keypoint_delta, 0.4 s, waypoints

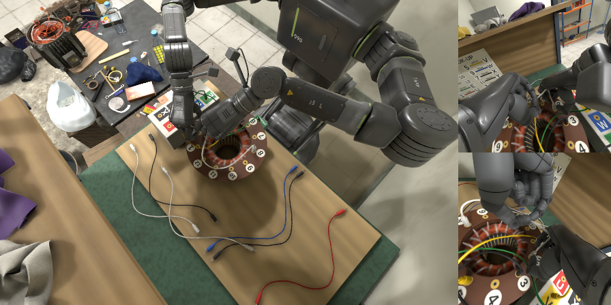R -111 649 331, 27 96 -9, -30 0 -95, 12, tips 17 28 106, 18 66 108, 6 43 74, -10 40 67, -21 39 60. L -78 574 307, -37 91 17, 73 17 66, 0, tips 18 -40 107, 20 -51 108, 6 -45 63, -10 -43 56, -22 -42 51. Base. Camera 832, -2 93 37, 100 2 0

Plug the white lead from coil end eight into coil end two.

R499500501498500492503500507t500505500i501493500m500500500r500500500l500500500 L500500500503501503496499497t501483488i503516488m500500500r500500500l500500500 B500500500
